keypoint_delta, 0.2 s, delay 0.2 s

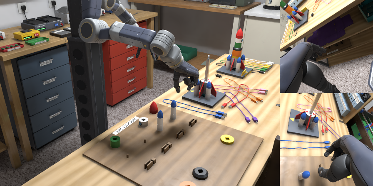R 166 482 986, -2 100 6, 92 -1 40, 18, tips 15 24 124, 15 70 125, 6 44 74, -10 40 66, -21 39 59. L 31 572 1595, 0 100 0, -92 0 40, 96, tips 15 12 123, 21 -106 124, 4 -106 125, -13 -107 122, -28 -104 102. Base. Camera 1428, -1 45 89, 100 1 0

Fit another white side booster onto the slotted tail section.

R423504432502499496489499502t500500500i500500500m500500500r500500500l500500500 L500500500 B500500500
